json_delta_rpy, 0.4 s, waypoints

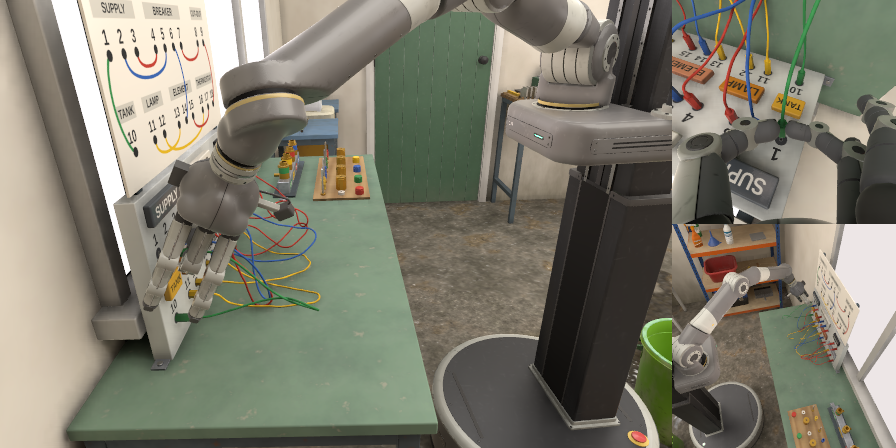R 807 327 177, 50 -32 -81, 6 94 -33, 5, tips 0 -17 159, 30 94 177, 0 12 162, -30 94 176. Camera 623 925 479, -5 -91 -41, -100 8 -4

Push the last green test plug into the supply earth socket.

{"arm": {"position": {"x": 2.1, "y": 0.2, "z": 1.4}, "rotation": {"roll": -0.5, "pitch": -0.6, "yaw": -0.4}, "grip": 0.00, "thumb": {"thumb_x": 0.0, "thumb_y": 11.0, "thumb_z": -6.9}, "index": {"index_x": 0.0, "index_y": 0.1, "index_z": -0.1}, "middle": {"middle_x": 0.0, "middle_y": -19.0, "middle_z": -12.0}, "ring": {"ring_x": 0.0, "ring_y": 0.1, "ring_z": -0.1}}}
